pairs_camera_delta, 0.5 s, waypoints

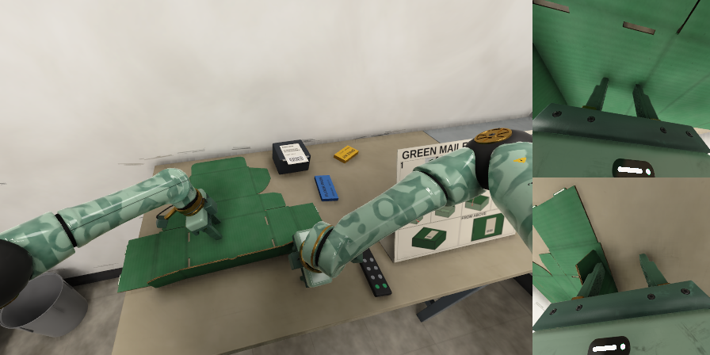R 88 216 564, -9 45 89, 22 88 -43, 62. L -145 149 650, 33 63 70, -23 -67 71, 44. Base. Camera 569, 0 -73 -68

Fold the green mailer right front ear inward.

R: position x=-39 y=-27 z=+24 rotation rx=-12.4 ry=+2.2 rz=-2.3 grip=+1 | L: position x=+0 y=+7 z=+6 rotation rx=+0.1 ry=-0.1 rz=+0.2 grip=+1
